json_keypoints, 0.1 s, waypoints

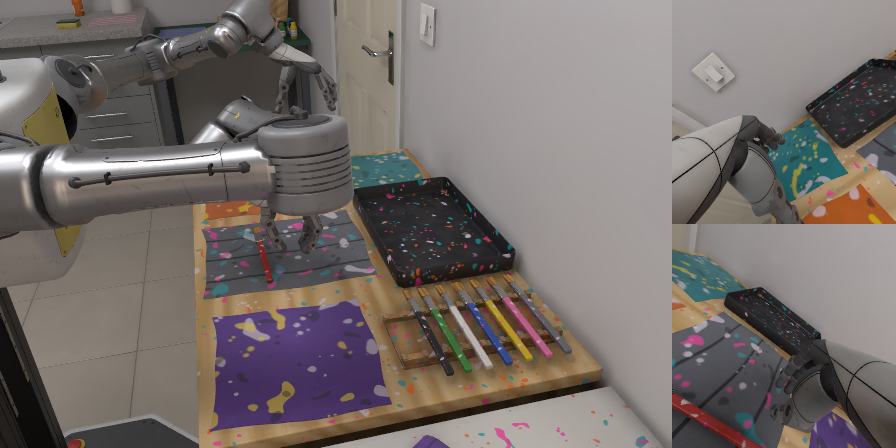R 482 -4 868, 4 0 -100, 100 1 4, 22, tips 15 32 134, 25 70 135, 7 70 135, -11 70 132. L 578 347 1007, 0 0 -100, -100 0 0, 104, tips 9 10 133, 25 -112 135, 7 -113 135, -11 -113 131. Base. Camera 375 -924 1427, 18 85 -49, 97 -22 -4
{"right": {"points": [476.4, -3.7, 988.1, 460.4, -3.9, 867.3, 502.7, -3.6, 869.1], "thumb": [15.4, 31.5, 134.1], "index": [24.7, 70.1, 135.3], "middle": [6.9, 70.2, 135.3], "ring": [-11.0, 70.5, 131.7]}, "left": {"points": [578.6, 347.4, 1126.7, 516.5, 347.1, 1006.8, 640.2, 347.0, 1006.6], "thumb": [8.8, 9.9, 133.1], "index": [24.9, -112.5, 134.8], "middle": [6.5, -112.5, 135.3], "ring": [-11.3, -113.2, 131.3]}, "base": [0.0, 0.0, 0.000]}

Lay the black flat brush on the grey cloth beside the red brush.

{"right": {"points": [517.2, -60.4, 996.4, 495.4, -60.8, 876.5, 537.5, -60.4, 876.3], "thumb": [15.7, 31.2, 134.8], "index": [24.9, 69.5, 135.6], "middle": [6.8, 69.8, 135.2], "ring": [-11.0, 70.7, 131.8]}, "left": {"points": [578.4, 347.6, 1126.6, 516.5, 347.5, 1006.7, 640.2, 347.5, 1006.5]}, "base": [0.1, 0.5, 0.001]}
